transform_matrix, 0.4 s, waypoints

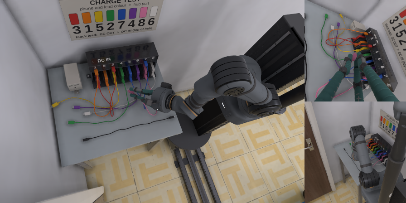R 508 -87 144, 53 -62 -57, 37 -44 82, 19. Base. Camera 678 267 960, -27 -32 -91, -94 30 17
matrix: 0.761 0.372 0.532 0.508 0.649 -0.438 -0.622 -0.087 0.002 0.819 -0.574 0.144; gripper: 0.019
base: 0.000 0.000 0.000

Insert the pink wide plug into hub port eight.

matrix: 0.970 0.144 0.198 0.400 0.244 -0.551 -0.798 -0.141 -0.006 0.822 -0.569 0.154; gripper: 0.000
